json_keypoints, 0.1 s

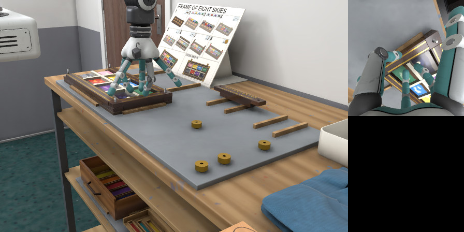R 464 44 67, -5 -2 -100, -2 100 -2, 40, tips 0 -29 146, 110 -36 132, 17 23 147, -17 22 146, -110 -36 132. Base. Camera -13 -855 369, 51 78 -36, 83 -55 0
{"arm": {"points": [470.5, 45.9, 186.9, 464.7, 13.7, 67.6, 463.2, 73.8, 66.6], "thumb": [0.0, -28.6, 146.4], "index": [109.6, -35.6, 132.0], "middle": [16.9, 22.5, 146.5], "ring": [-16.5, 21.9, 146.2], "little": [-109.9, -35.7, 131.8]}, "base": [0.0, 0.0, 0.000]}

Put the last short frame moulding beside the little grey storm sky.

{"arm": {"points": [478.4, 41.7, 196.1, 470.8, 8.2, 76.8, 472.5, 71.4, 75.7], "thumb": [0.0, -30.3, 146.8], "index": [112.2, -36.5, 130.0], "middle": [17.0, 24.3, 146.9], "ring": [-17.7, 23.5, 146.4], "little": [-112.6, -36.8, 129.2]}}
